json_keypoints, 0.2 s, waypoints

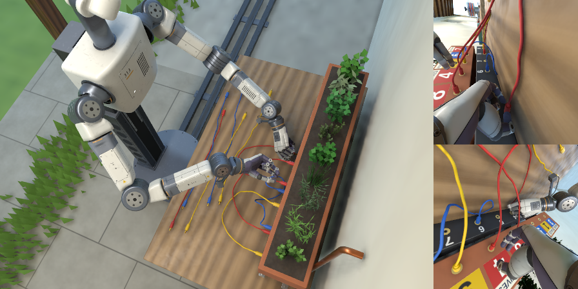R 705 -111 171, 98 -9 -16, -1 84 -54, 26, tips 15 26 124, 24 67 125, 6 68 125, -10 40 66, -21 39 60. L 731 79 8, 74 3 -67, -4 100 0, 9, tips 17 -29 106, 18 -64 108, 7 -43 74, -10 -40 66, -21 -39 60. Base. Camera 799 -553 1422, -26 35 -90, 91 40 -10
{"right": {"points": [587.0, -100.5, 190.5, 705.2, -130.8, 184.0, 704.7, -91.9, 158.9], "thumb": [15.2, 26.1, 123.9], "index": [24.0, 67.4, 125.2], "middle": [6.3, 67.6, 125.0], "ring": [-10.2, 39.8, 66.0], "little": [-21.0, 38.8, 59.7]}, "left": {"points": [641.9, 75.5, 88.1, 730.5, 93.2, 7.9, 731.6, 63.9, 8.0], "thumb": [17.2, -29.4, 106.3], "index": [17.5, -64.4, 108.0], "middle": [6.6, -43.1, 73.6], "ring": [-9.7, -39.7, 66.2], "little": [-21.4, -39.0, 59.5]}, "base": [0.0, 0.0, 0.000]}

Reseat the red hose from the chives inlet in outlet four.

{"right": {"points": [586.6, -100.7, 189.6, 704.9, -130.9, 184.4, 704.5, -91.4, 158.9], "thumb": [15.2, 25.3, 123.9], "index": [23.3, 68.0, 125.3], "middle": [6.4, 67.6, 124.9], "ring": [-10.2, 39.9, 65.9], "little": [-20.6, 38.7, 59.8]}, "left": {"points": [642.3, 75.2, 82.1, 731.0, 89.9, 1.9, 731.9, 67.1, 2.0], "thumb": [17.2, -33.0, 106.3], "index": [18.0, -56.7, 108.0], "middle": [6.6, -43.1, 73.7], "ring": [-9.8, -39.8, 65.4], "little": [-21.2, -39.0, 58.7]}, "base": [0.0, 0.1, 0.001]}
